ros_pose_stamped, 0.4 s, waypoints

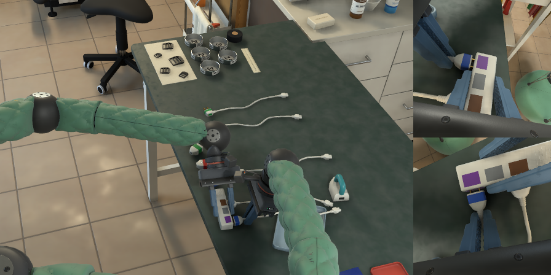R 723 -398 16, -25 22 -94, 71 71 -2, 6. L 700 -332 22, -52 -54 -66, -72 70 0, 34. Camera -147 -793 1210, 61 39 -69, 57 -82 5
right_pose: {position: {x: 0.7228, y: -0.3978, z: 0.0163}, orientation: {x: -0.378, y: -0.910, z: -0.055, w: 0.160}}
right_gripper: {position: 0.0063}
left_pose: {position: {x: 0.7003, y: -0.3322, z: 0.0216}, orientation: {x: 0.353, y: -0.841, z: 0.161, w: 0.378}}
left_gripper: {position: 0.0337}

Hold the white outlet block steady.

right_pose: {position: {x: 0.7135, y: -0.3888, z: 0.0157}, orientation: {x: -0.377, y: -0.908, z: -0.060, w: 0.170}}
right_gripper: {position: 0.0000}
left_pose: {position: {x: 0.7062, y: -0.3371, z: 0.0219}, orientation: {x: 0.372, y: -0.833, z: 0.178, w: 0.368}}
left_gripper: {position: 0.0236}
